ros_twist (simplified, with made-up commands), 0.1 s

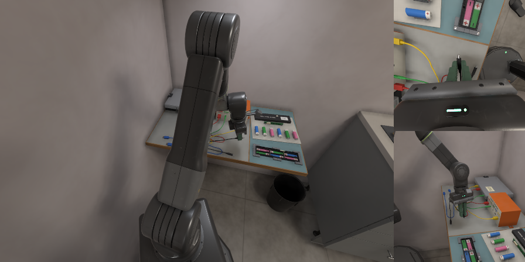R 410 -379 882, -4 -20 -98, -98 20 0, 9. Camera -91 -23 1516, 67 -18 -72, -26 -97 0

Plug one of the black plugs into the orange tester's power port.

twist: {linear: {x: 0.118, y: -0.012, z: 0.024}, angular: {x: 0.00, y: 0.01, z: 1.32}}
gripper: {position: 0.000}
